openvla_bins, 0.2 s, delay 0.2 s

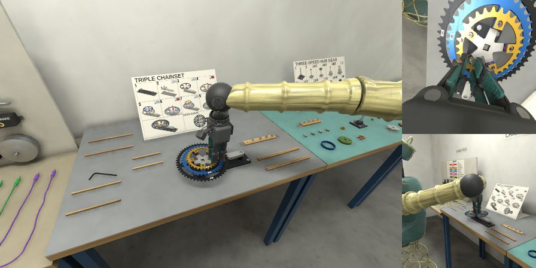R 58 79 651, 1 81 59, -33 -56 76, 17. Base. Camera 1383, 0 -81 -59

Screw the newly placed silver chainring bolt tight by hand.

126 126 129 128 66 81 32 128 128 128
